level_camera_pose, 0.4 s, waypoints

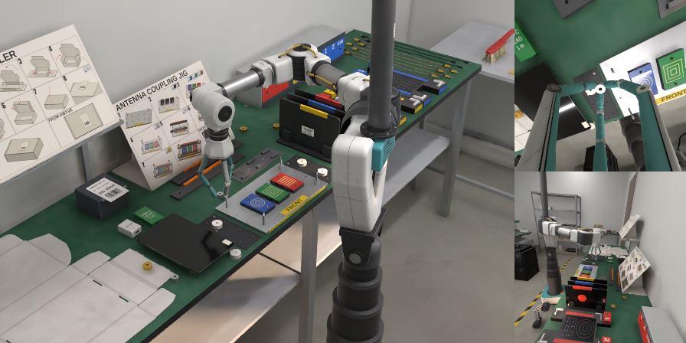R -116 1291 1836, 0 100 0, 100 0 -7, 15, tips 0 -14 199, 13 7 199, -12 7 199. Base. Camera 1368, 0 55 84, 100 0 0
R471823709500600500600500493015t500500500i500500500m500500500 B500500500

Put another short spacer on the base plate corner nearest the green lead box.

R475824718500600500600500493000t500507498i493494497m507494497
